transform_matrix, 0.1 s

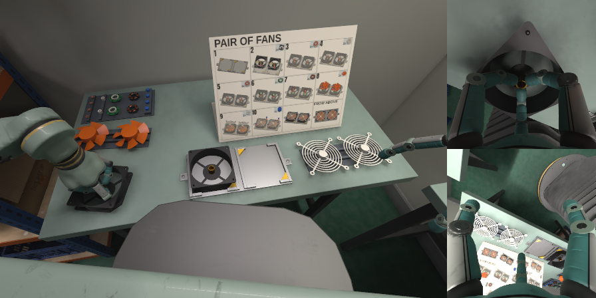R 297 -355 195, 0 0 -100, -24 97 0, 142, tips 0 -82 147, 71 41 147, -71 41 147. L 310 354 13, 0 1 -100, 99 -17 0, 14, tips 0 15 132, 13 -8 132, -13 -7 132. Base. Camera 96 6 545, 57 5 -82, 8 -100 0
right matrix: -0.972 -0.236 0.003 0.297 -0.236 0.972 -0.001 -0.355 -0.002 -0.001 -1.000 0.195; gripper: 0.142; thumb: 0.000 -0.082 0.147; index: 0.071 0.041 0.147; middle: -0.071 0.041 0.147
left matrix: 0.172 0.985 -0.003 0.310 0.985 -0.172 0.005 0.354 0.005 -0.004 -1.000 0.013; gripper: 0.014; thumb: 0.000 0.015 0.132; index: 0.013 -0.008 0.132; middle: -0.013 -0.007 0.132
base: 0.000 0.000 0.000

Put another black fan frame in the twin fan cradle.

right matrix: -0.972 -0.236 0.002 0.297 -0.236 0.972 -0.001 -0.355 -0.002 -0.001 -1.000 0.195
left matrix: 0.172 0.985 -0.003 0.310 0.985 -0.172 0.005 0.354 0.005 -0.004 -1.000 0.021; gripper: 0.011; index: 0.011 -0.007 0.131; middle: -0.011 -0.007 0.131
